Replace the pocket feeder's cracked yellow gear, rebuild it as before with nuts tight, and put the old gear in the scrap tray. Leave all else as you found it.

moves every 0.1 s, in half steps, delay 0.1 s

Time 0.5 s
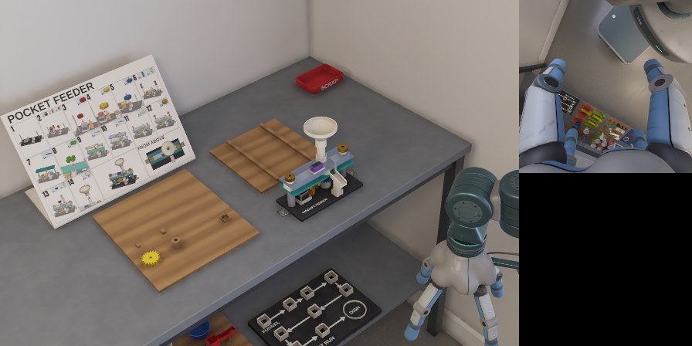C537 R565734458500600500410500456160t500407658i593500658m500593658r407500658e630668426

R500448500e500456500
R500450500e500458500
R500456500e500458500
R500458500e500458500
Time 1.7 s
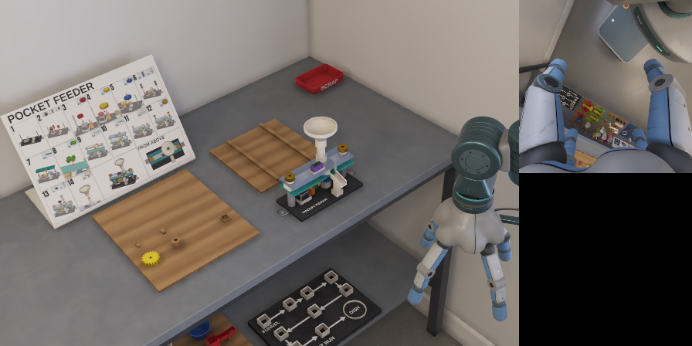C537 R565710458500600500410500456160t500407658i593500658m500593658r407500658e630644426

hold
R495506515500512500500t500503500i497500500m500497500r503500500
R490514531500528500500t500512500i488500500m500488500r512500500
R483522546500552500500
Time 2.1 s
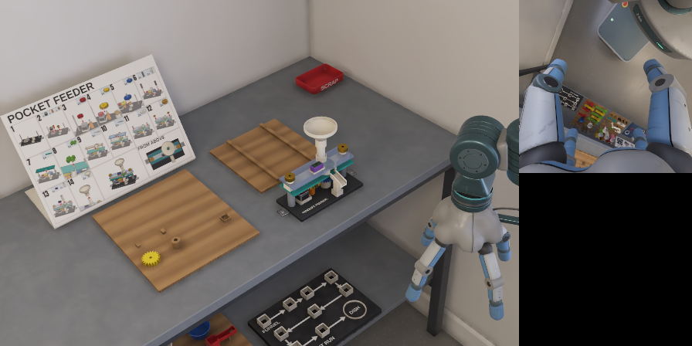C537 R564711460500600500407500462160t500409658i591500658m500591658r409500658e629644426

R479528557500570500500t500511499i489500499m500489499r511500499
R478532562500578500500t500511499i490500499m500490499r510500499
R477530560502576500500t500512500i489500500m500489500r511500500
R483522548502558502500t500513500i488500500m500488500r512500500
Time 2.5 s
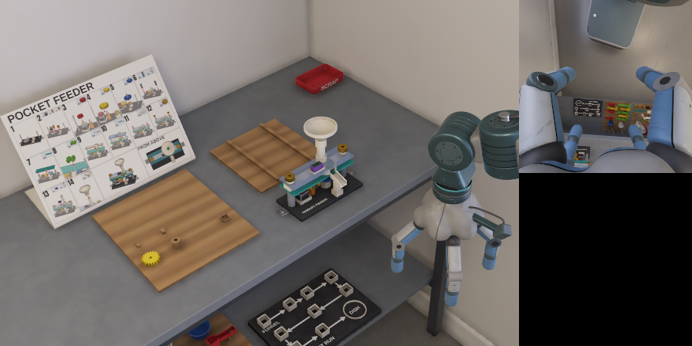C537 R560717472500600499401501512132t500425657i576500657m500576657r424500657e619643430

R488516533502534502500t500512500i488500500m500488500r512500500
R493508518502516502500t500505500i489500500m500489500r511500500
Rt500504500i495500500m500495500r505500500
R500500498500500500500i499500500m500499500r501500500
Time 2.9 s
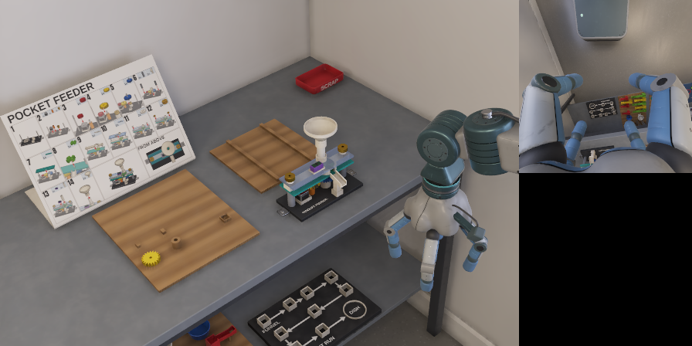C537 R558720479500600500406500535107t500437657i563500657m500563657r437500657e614643434

Rt500508500i492500500m500492500r508500500
R500500500t500501500i499500500m500499500r501500500
Ri499500500m500499500r501500500 B501500497
B504500489
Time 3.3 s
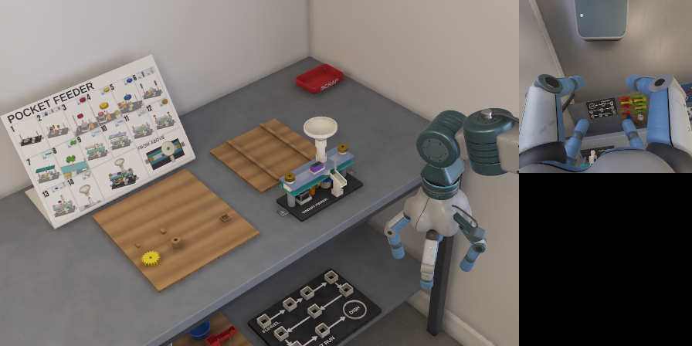C537 R558720478500600500406500534099t500442657i559500658m500559658r441500658e614643434

B508500477
R502500502 B511500465
B515499454
B518499445
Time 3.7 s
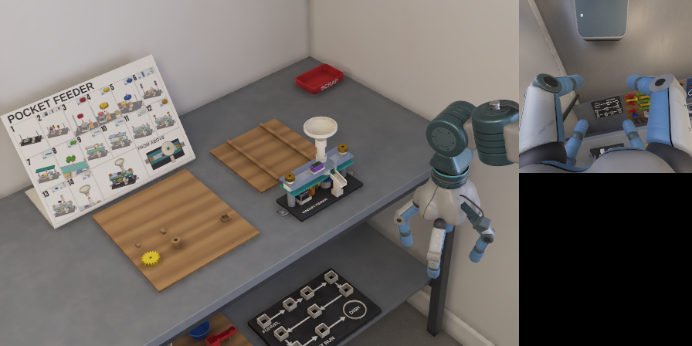C537 R565720486500600500409500542101t500440657i560500658m500560658r440500658e616643437

B521499439
R500500502 B523499433
B524498428
R502500502 B525498425
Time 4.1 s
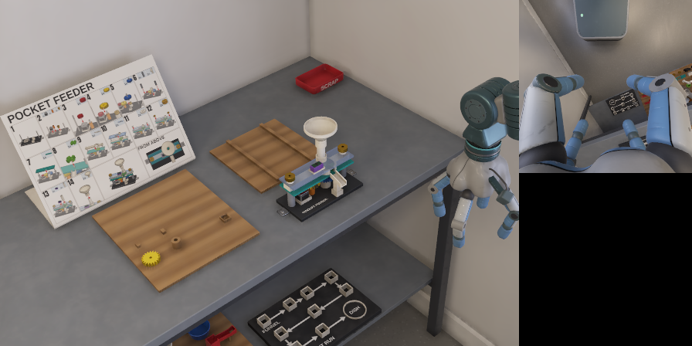C537 R584720503500600500419500559101t500440657i560500658m500560658r440500658e624643444

B526498426
B525498427
B524498430
B522498435
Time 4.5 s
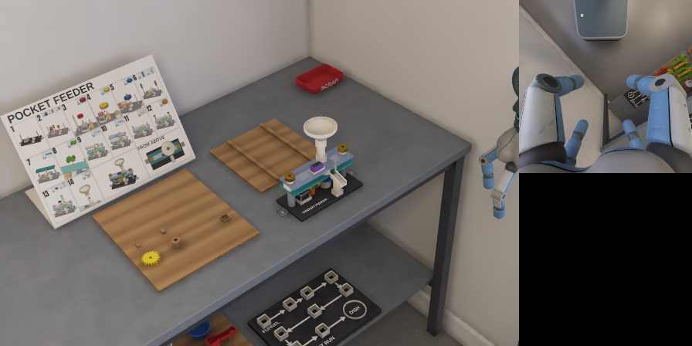C537 R610720517500600500435500576101t500440657i560500658m500560658r440500658e635643451

B520499443
B517499451
R498500498 B514499459
B510499469
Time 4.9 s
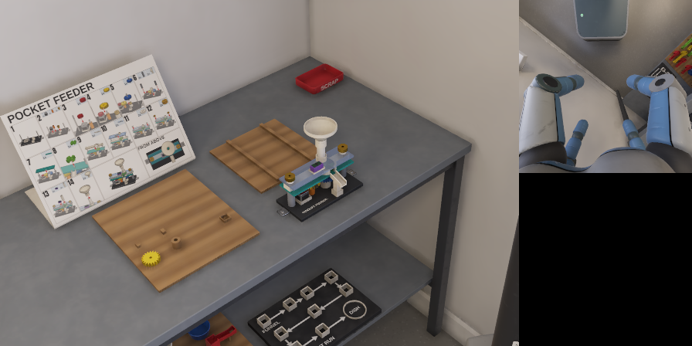C537 R629720523500600500448500585101t500440657i560500658m500560658r440500658e645643454

B506500482
B503500494
R498498500 B505500504
B511500514
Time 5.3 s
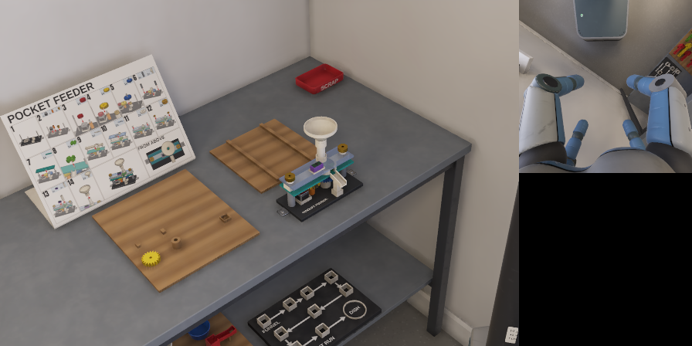C537 R636720525500600500453500588101t500440657i560500658m500560658r440500658e648643455

B519500525
R498502502 B528501536
B535501546
R496502503 B541502553
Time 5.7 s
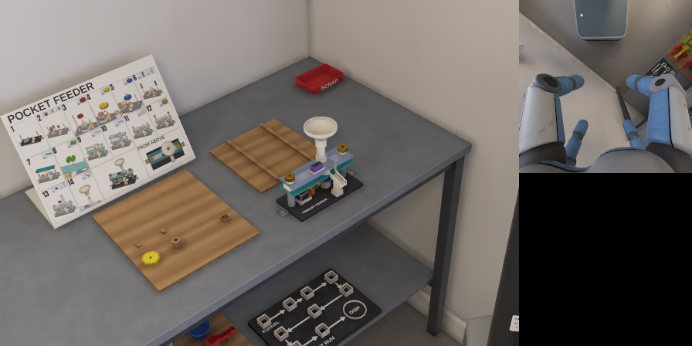C537 R629720537500600500446500584101t500440657i560500658m500560658r440500658e647643465

R498500500 B547502560
B553503566
B557504571
B560504575
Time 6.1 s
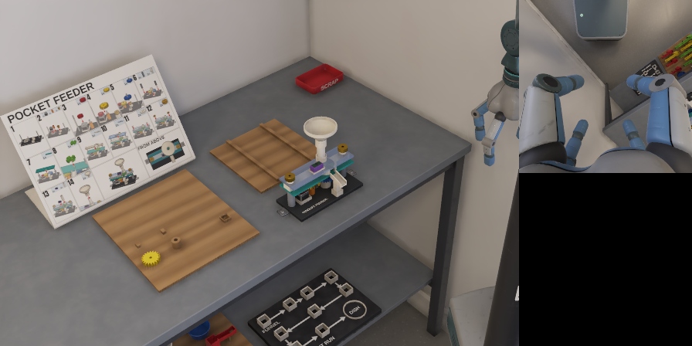C537 R610720559500600500431500572101t500440657i560500658m500560658r440500658e641643491

B562505576
R498500500 B563505578
B564505578
B563505575
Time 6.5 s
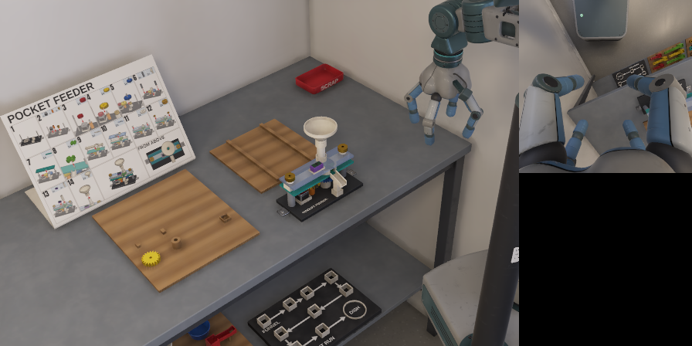C537 R583720580500600500417500556101t500440657i560500658m500560658r440500658e627643524

B560505573
B557504568
B553504562
B547503557
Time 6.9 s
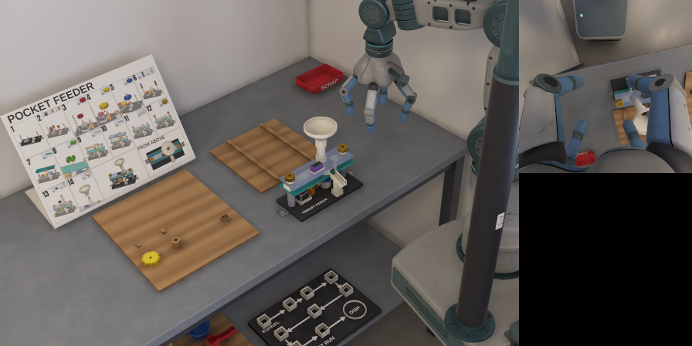C537 R546720597500600500406500533101t500440657i560500658m500560658r440500658e605643551

B541503550
B535502541
R502500502 B528502532
B520501523
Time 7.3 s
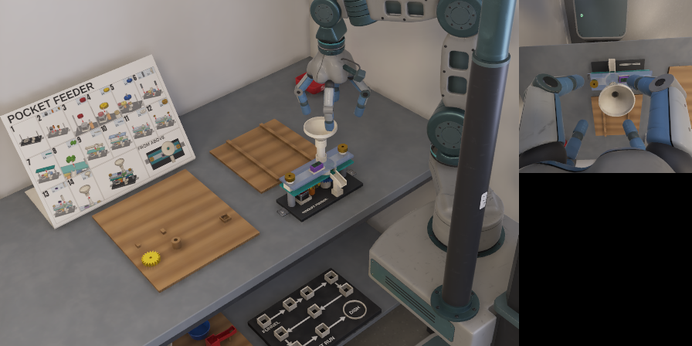C537 R523720602500600500402500519101t500440657i560500658m500560658r440500658e587643567

R504498499 B512501513
B505501505
hold
hold
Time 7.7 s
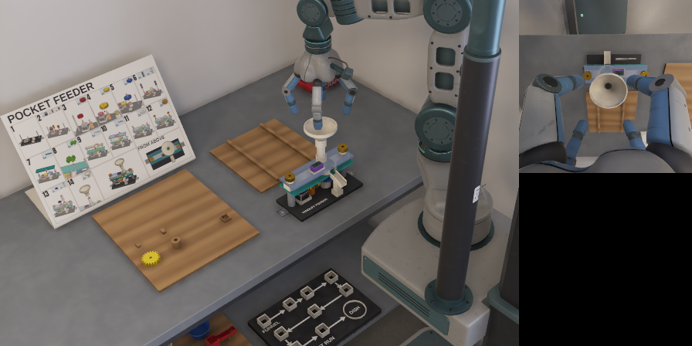C537 R518720604500600500401500516101t500440657i560500658m500560658r440500658e581643571

hold
hold
hold
hold
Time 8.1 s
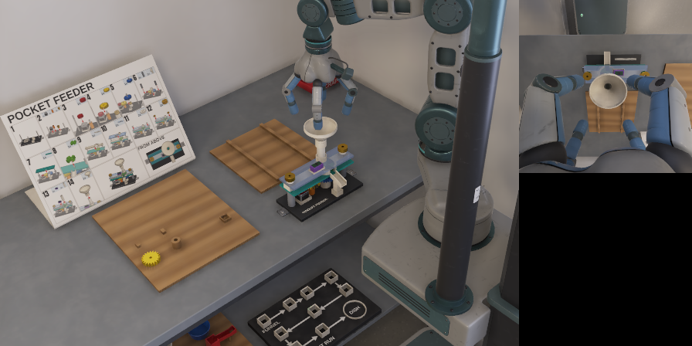C537 R518720604500600500401500515101t500440657i560500658m500560658r440500658e581643571

hold
hold
R501512494 B500500500
R500526490
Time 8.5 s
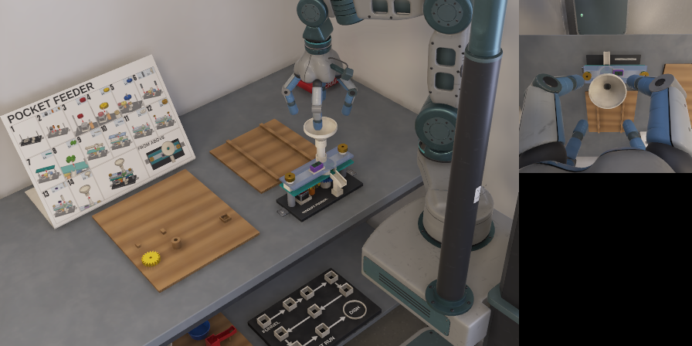C537 R517720604500600500401500515101t500440657i560500658m500560658r440500658e581643571

R498544490
R499560494500498500500
R502568498
R502568500t500506500i494500500m500494500r506500500
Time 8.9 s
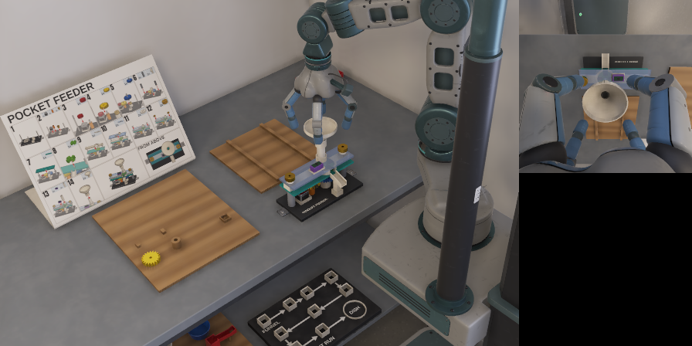C537 R517729602500600500401500515101t500440657i560500658m500560658r440500658e579643572

R500564500t500512500i488500500m500488500r512500500
R500558500t500512500i488500500m500488500r512500500
R500544500t500512500i488500500m500488500r512500500
R502526500t500512500i488500500m500488500r512500500
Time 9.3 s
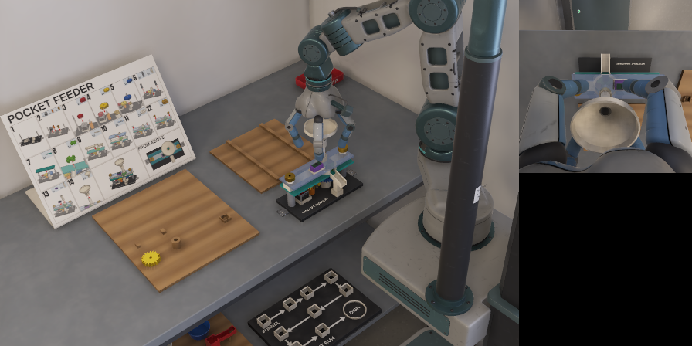C537 R517744602500600500401500514079t500451657i550500658m500550658r450500658e574643574

R500512500t500512500i488500500m500488500r512500500
Rt500512500i488500500m500488500r512500500
Rt500512500i488500500m500488500r513500500
Rt500512500i487500500m500487500r513500500
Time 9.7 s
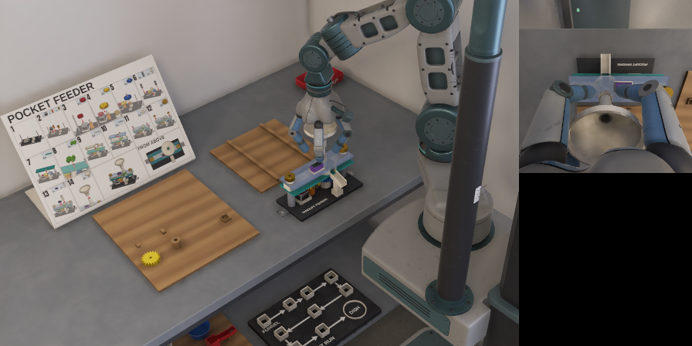C537 R517747602500600500401500514050t500466657i536500658m500536658r464500658e573644575

Rt500512500i487500500m500487500r513500500
Rt500512500i487500500m500487500r513500500
Rt500502499i497500499m500497499r503500499
Rt500505498i492500497m500492497r508500497
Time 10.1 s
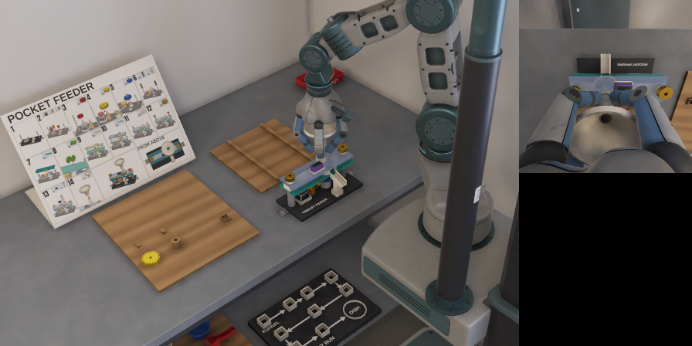C537 R517746602500600500401500514021t500481658i521500658m500521658r480500658e573644575

Rt500507497i489500495m500489495r511500495
Ri490500496m500490496r510500496
Rt500505498
hold
Ri492500496m500492496
Rr508500496
Rt500505497
R500494500i491500496m500491496
R500484500
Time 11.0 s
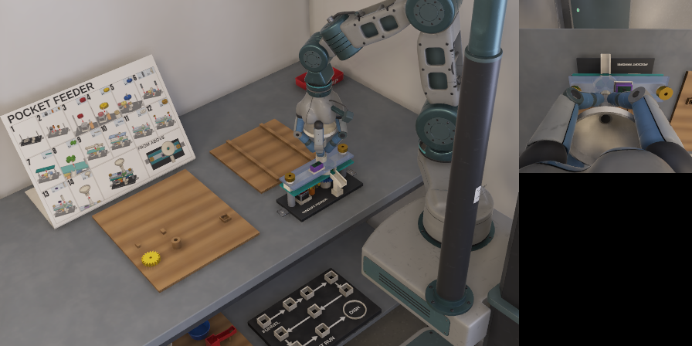C537 R517746602500600500401500514015t500483656i517500656m500517656r483500656e573644575

R500474500
R500470500
R503466505500504500500
R507464517500510500500
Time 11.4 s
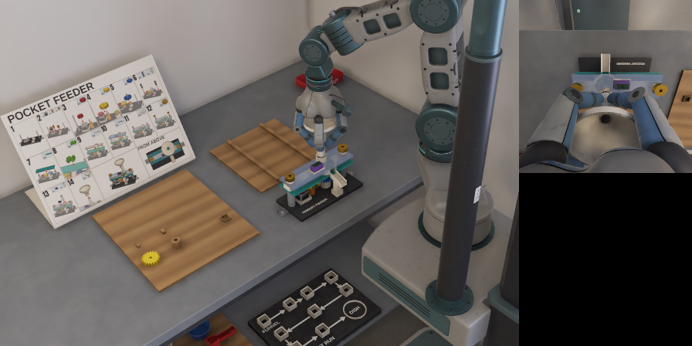C537 R517742602500600500401500514015t500483656i517500656m500517656r483500656e575643574

R514468538500516500500
R523484565500524500500
R531496582500530500500
R534500587500534500500
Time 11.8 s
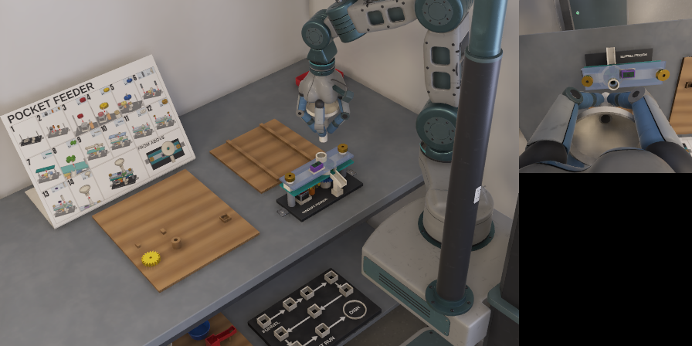C537 R520736610500600500403500526015t500483656i517500656m500517656r483500656e577643574

R533502583500536500500
R530508580502536500500
R529518576502536500500
R529528572502536500500
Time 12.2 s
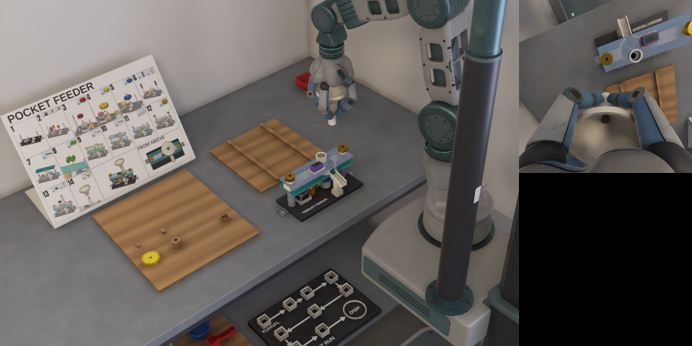C537 R527736627500600500413500549015t500483656i517500656m500517656r483500656e575645581

R525546564502536500500
R519568553502536500500
R514584538500532500500
R508590521502528500500
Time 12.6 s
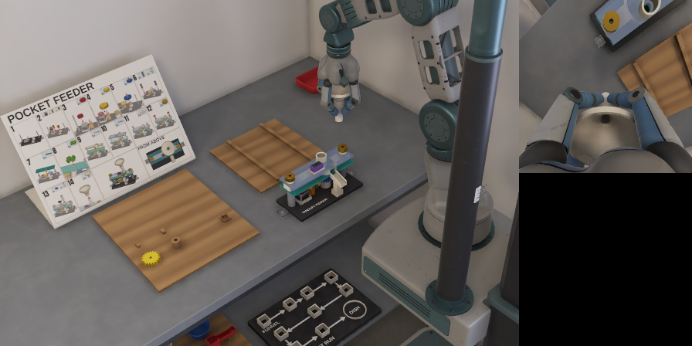C537 R533746641500600500429500571015t500483656i517500656m500517656r483500656e571648590

R504584507502520500500e483526536
R500566500
R500546500
R498528498
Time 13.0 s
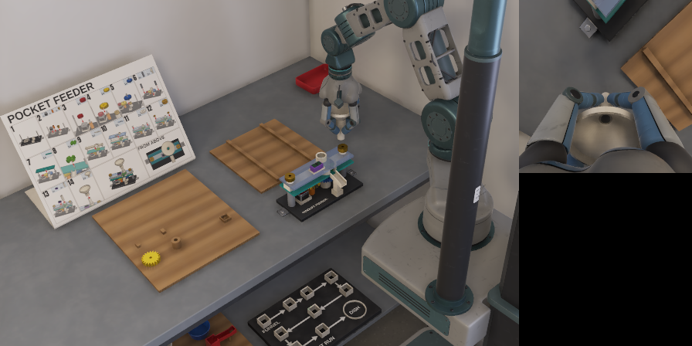C537 R534763644501600499440501580015t500483656i517500656m500517656r483500656e567653599

R498514498
R500506498
hold
hold
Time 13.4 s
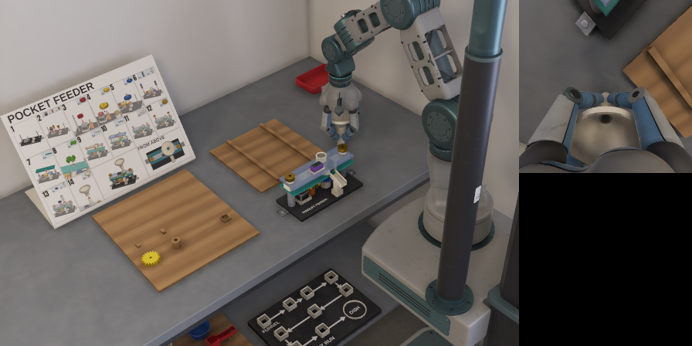C537 R534767644500600500440500580015t500483656i517500656m500517656r483500656e566655600

hold
Rt500504498i493500497m500493497r506500497
Rt500501499i498500499m500498499r502500499
Rt500499500i501500500m500501500r499500500
Rt500497500i503500500m500503500r497500500
Rt500495500i505500500m500505500r495500500
R500500500t500482500i519500500m500519500r481500500
Rt500472501i529500501m500529501r471500501
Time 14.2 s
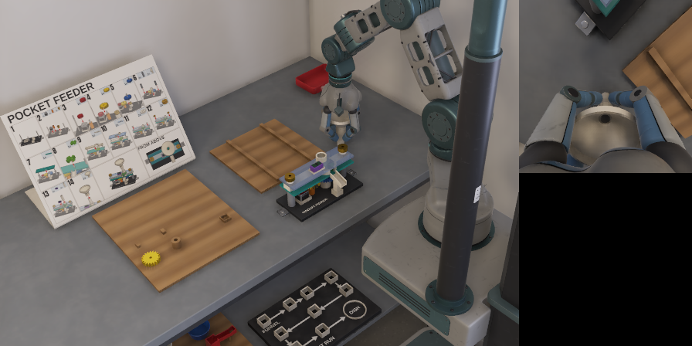C537 R534768644500600500440500580024t500478656i521500656m500522656r479500656e566655600

Rt500467501i534500501m500534501r466500501
Rt500477501
hold
hold
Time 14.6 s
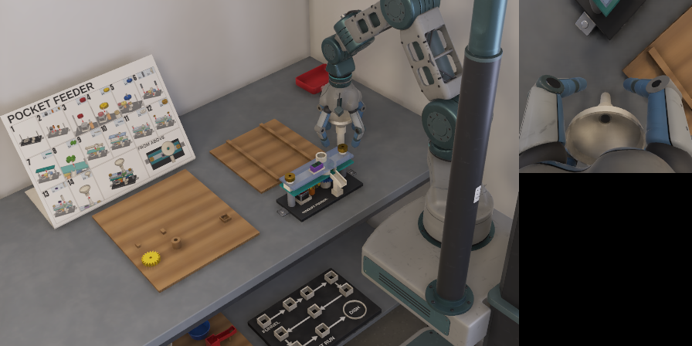C537 R534767644500600500440500580093t500444657i555500658m500555658r445500658e566655600

hold
hold
Rr499500500
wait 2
R500482500
R500462500
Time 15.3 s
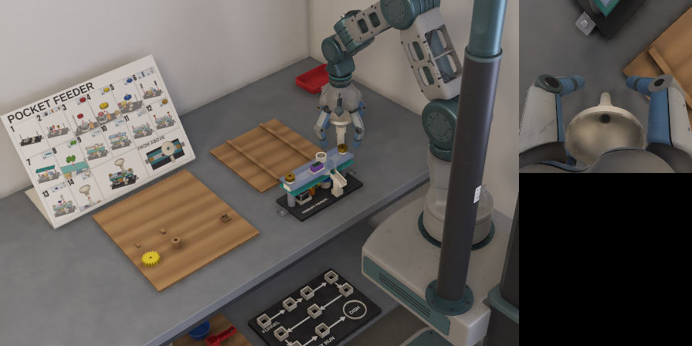C537 R534767644500600500440500580097t500442658i558500657m500558657r442500657e566655600

R500442500
R500430500
R500422500
R500424498500506500500t500506500i494500500m500494500r506500500
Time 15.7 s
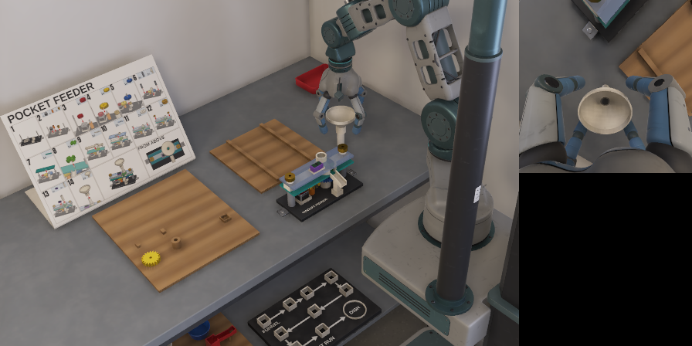C537 R534754644500600500440500580097t500442658i558500657m500558657r442500657e569651595

R499436486500536500500t500512500i488500500m500488500r512500500
R498454472498570500500t500512500i488500500m500488500r512500500
R498476458498590500500t500512500i488500500m500488500r512500500
R496492452500596500500t500512500i488500500m500488500r512500500
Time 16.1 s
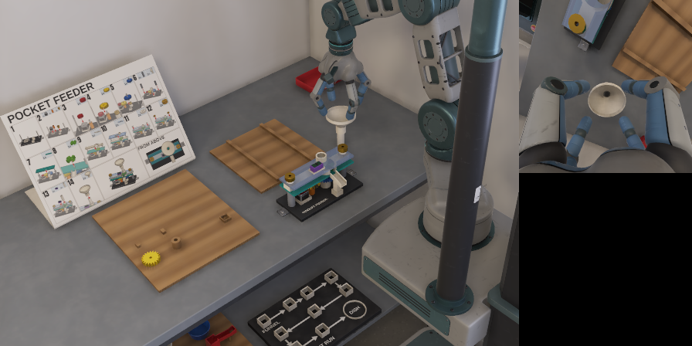C537 R534743641500600500463499593078t500452658i549500658m500549658r451500658e573647588

R496498450500598500500t500513500i488500500m500488500r512500500
R496500452498600500500t500511500i488500500m500488500r512500500
R497500454498600500500t500506500i495500500m500495500r505500500
R497500456498600498500t500503500i494500500m500494500r505500500e507496472
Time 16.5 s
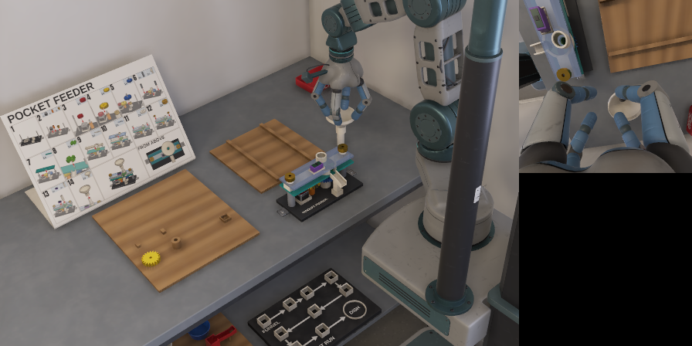C537 R533742629500600500542500591047t500468658i534500658m500534658r466500658e574644580

R497500454500600498500t500503499i496500499m500496499r504500499
R499500455500600500500t500506498i491500497m500491497r508500497
R497500454500600500500t500501500i499500500m500499500r502500500
R496500452498600500500t500498501
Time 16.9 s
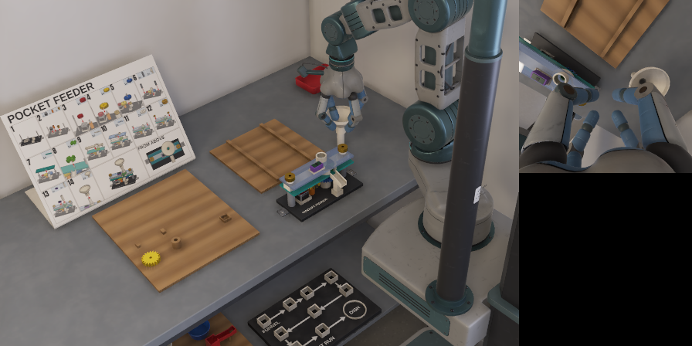C537 R532742620500600501592500539035t500473656i527500656m500527656r472500656e575643573

R496504450498600500500t500497501
R496510450500596500500
R499520464500580500500e498500480
R500528480500560500500
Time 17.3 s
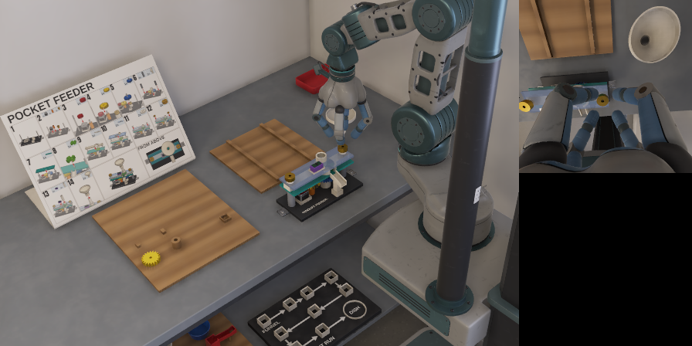C537 R531743609500600500595500470040t500471658i529500657m500529657r471500657e575643565

R500522492500532500500
hold
hold
R502498502498500500500
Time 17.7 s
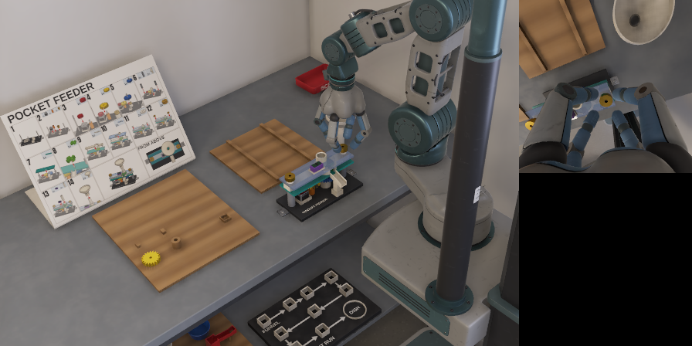C537 R531747608500600501587500451040t500470658i529500657m500530657r471500657e574643564

hold
R500500500
R500504500
R500510500
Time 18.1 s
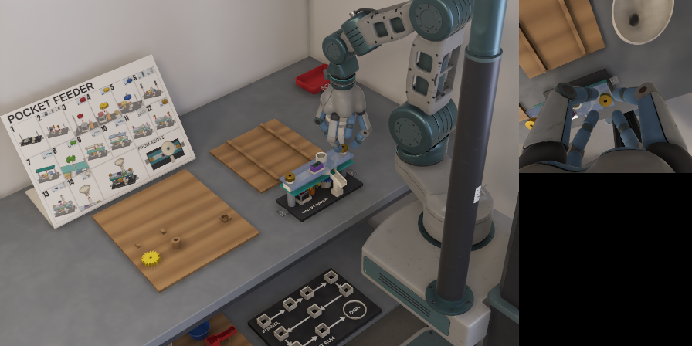C537 R531747608500600500587500451040t500470658i529500657m500530657r471500657e574643564

R500518500
R500526498
R500524500
hold
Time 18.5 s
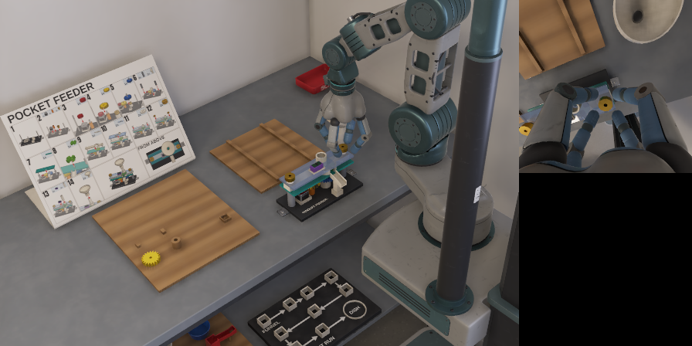C537 R531751607500600499587500451040t500470658i529500657m500530657r471500657e572643566

hold
hold
Rt500512500i488500500m500488500r512500500
hold
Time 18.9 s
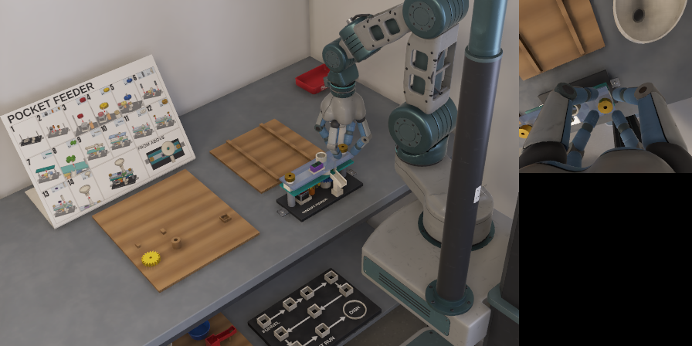C537 R531752608500600500587500451040t500470658i529500657m500530657r471500657e571643567

Rt500503499i496500499m500496499r504500499
Rt500509495i486500493m500486493r514500493
Rt500516492i477500487m500477487r524500487
Rt500520489i470500482m500470482r530500482
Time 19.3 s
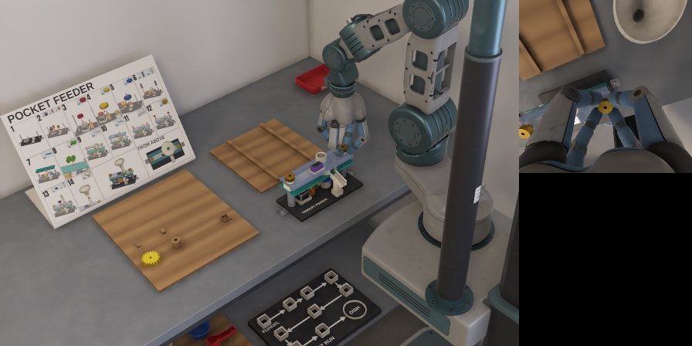C537 R531752608500600500587500451022t500480656i520500656m500520656r480500657e571643567

Rt500514493i478500488m500478488r522500488
Rt500513494i480500489m500480489r521500489
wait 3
R500500500500454500500
R500498500500410500500
R500498500500392500500t500514493i478500488m500478488r523500487
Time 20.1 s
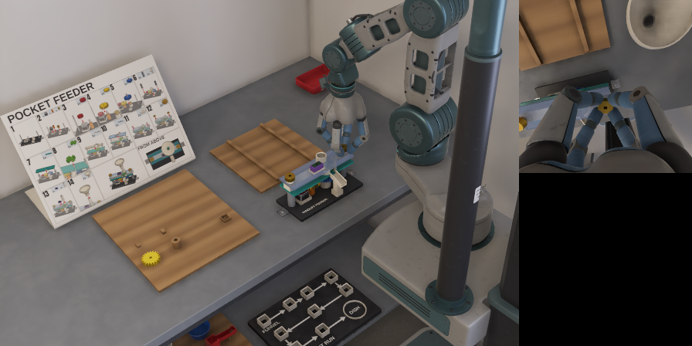C537 R531752608500600500596500471018t500481656i518500656m500519656r481500656e572643567

R500500500500390500500t500516492i475500486m500475486r526500485
R500498500500390500500t500518490i472500483m500472483r528500482
R500498500500390500500t500519489i471500482m500471482r530500481
R500498500500390500500e517502515
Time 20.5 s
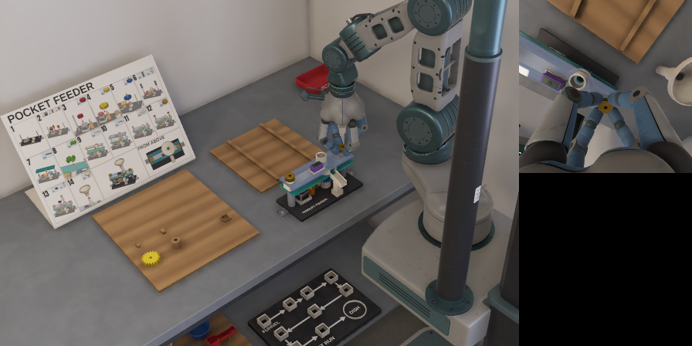C537 R531752608500600500587500549018t500482656i518500656m500518656r481500656e574643570

R500498500500390500500
R500498500500390500500
R500498500500392500500
R500498500498390500500
